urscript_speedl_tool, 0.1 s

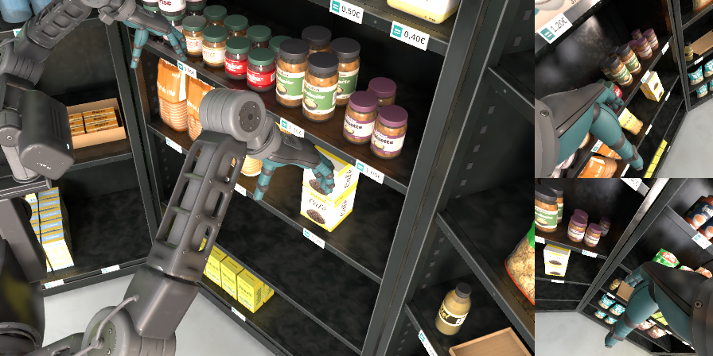R 51 671 661, 0 100 0, 94 0 34, 96, tips 15 -12 123, 21 106 124, 4 106 125, -13 107 122. L -249 711 1120, 0 100 0, -94 0 -34, 96, tips 15 12 123, 21 -106 124, 4 -106 125, -13 -107 122. Camera 2148, 1 70 71, 100 -1 0

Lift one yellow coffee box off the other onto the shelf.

speedl(in_tool([0.001, 0.000, 0.000, 0.00, 0.00, -0.01]), a=5) # right
rq_move(0) # right
set_thumb([0.000, 0.000, 0.000]) # right
set_index([0.000, 0.000, 0.000]) # right
set_middle([0.000, 0.000, 0.000]) # right
set_ring([0.000, 0.000, 0.000]) # right
speedl(in_tool([-0.001, 0.000, 0.000, 0.00, 0.00, 0.00]), a=5) # left
rq_move(0) # left
set_thumb([0.000, 0.000, 0.000]) # left
set_index([0.000, 0.000, 0.000]) # left
set_middle([0.000, 0.000, 0.000]) # left
set_ring([0.000, 0.000, 0.000]) # left
